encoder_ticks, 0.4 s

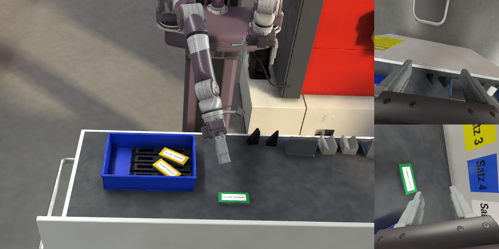R joints -12 64 8 52 38 10 61, 756 -15 1095, 71 26 -66, 68 0 73, 52. L joints -13 3 6 130 0 42 14, 327 126 1182, 0 0 -100, 0 100 0, 94. Torso joints 852. Camera 1826 -180 2198, -74 3 -67, 1 100 4
1909,2771,2135,2645,2477,2158,2741,52,1895,2082,2113,3522,2047,2522,2202,94,852

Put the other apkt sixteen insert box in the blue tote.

1855,2887,1981,2639,2017,2121,3102,52,1894,2082,2113,3523,2048,2522,2202,94,852
